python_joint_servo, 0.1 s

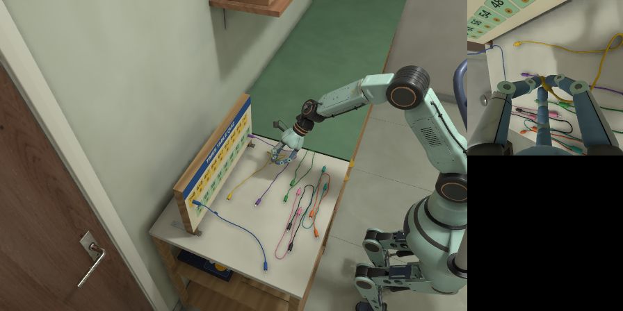R joints 8 24 99 -123 -38 -100, 580 44 113, 41 44 -80, -52 -61 -60, 10, tips 0 -16 146, 13 2 146, -10 1 144. Torso joints 193. Base. Camera 259 963 1198, 33 -59 -73, -90 -43 -6
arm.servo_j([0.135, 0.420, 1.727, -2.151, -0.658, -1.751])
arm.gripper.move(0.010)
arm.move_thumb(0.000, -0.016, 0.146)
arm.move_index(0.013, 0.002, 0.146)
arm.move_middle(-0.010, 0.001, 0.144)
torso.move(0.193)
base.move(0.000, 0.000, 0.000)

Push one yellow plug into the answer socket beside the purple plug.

arm.servo_j([0.131, 0.323, 1.847, -2.129, -0.499, -1.698])
arm.gripper.move(0.000)
arm.move_index(-0.003, -0.002, 0.137)
arm.move_middle(0.005, 0.000, 0.137)
